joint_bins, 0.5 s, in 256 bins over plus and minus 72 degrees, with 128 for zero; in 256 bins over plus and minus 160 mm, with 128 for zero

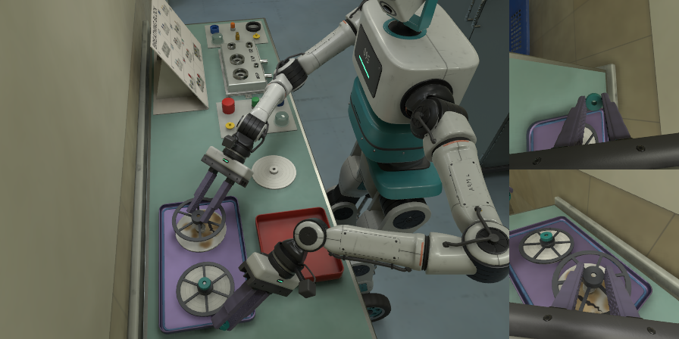R joints 58 -10 -67 65 -153 45 26, 597 256 955, 57 61 -54, 73 -68 0, 36. L joints 23 87 -35 110 -146 52 152, 537 550 980, 70 36 -62, 62 13 77, 27. Torso joints 392. Camera 497 879 1813, -5 -66 -75, -100 8 0

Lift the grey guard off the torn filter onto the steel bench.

122 150 133 153 123 139 136 60 128 128 128 128 128 128 128 36 128
